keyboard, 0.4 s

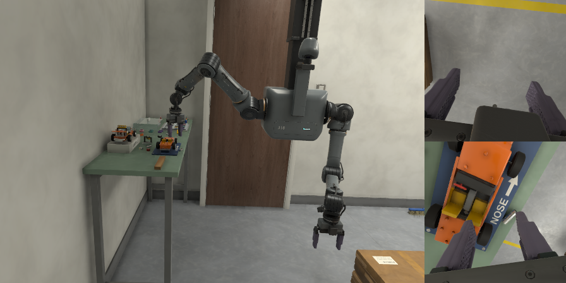R -200 381 1618, -1 100 0, 82 1 58, 56. L 549 742 1120, 0 100 0, -100 0 4, 94. Base. Camera 1325, 1 25 97, 100 -5 0

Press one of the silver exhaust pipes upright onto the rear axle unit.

R> d36 f2 s11 q28 x16
